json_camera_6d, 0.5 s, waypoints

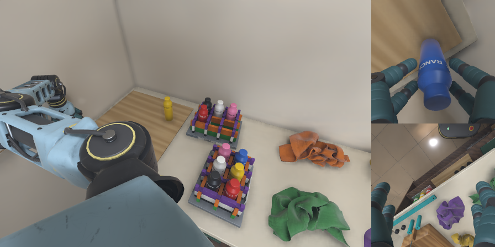R 423 333 79, 0 71 71, -47 -62 62, 112, tips 19 -66 131, 19 66 131, -19 66 131, -19 -66 131. L -510 3 747, -15 62 77, -87 28 -40, 42, tips 19 29 131, 19 -29 131, -19 -29 131, -19 29 131. Base. Head 62 45. Camera 1522, 0 -71 -71
{"right": {"position": [0.423, 0.333, 0.079], "rotation": [-0.883, 0.331, -0.332, -0.469, -0.625, 0.624], "gripper": 0.112, "thumb": [0.019, -0.066, 0.131], "index": [0.019, 0.066, 0.131], "middle": [-0.019, 0.066, 0.131], "ring": [-0.019, -0.066, 0.131]}, "left": {"position": [-0.510, 0.003, 0.747], "rotation": [0.466, 0.733, -0.496, -0.872, 0.285, -0.399], "gripper": 0.042, "thumb": [0.019, 0.029, 0.131], "index": [0.019, -0.029, 0.131], "middle": [-0.019, -0.029, 0.131], "ring": [-0.019, 0.029, 0.131]}, "base": [0.000, 0.000, 0.000], "head": [1.081, 0.785]}

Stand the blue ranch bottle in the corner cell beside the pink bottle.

{"right": {"position": [0.424, 0.333, 0.079], "rotation": [-0.883, 0.331, -0.332, -0.469, -0.626, 0.623], "gripper": 0.112, "thumb": [0.019, -0.066, 0.131], "index": [0.019, 0.066, 0.131], "middle": [-0.019, 0.066, 0.131], "ring": [-0.019, -0.066, 0.131]}, "left": {"position": [-0.510, 0.003, 0.747], "rotation": [0.461, 0.734, -0.498, -0.874, 0.280, -0.396], "gripper": 0.026, "thumb": [0.019, 0.019, 0.131], "index": [0.019, -0.022, 0.131], "middle": [-0.019, -0.020, 0.131], "ring": [-0.019, 0.020, 0.131]}, "base": [0.000, 0.000, 0.000], "head": [1.081, 0.784]}
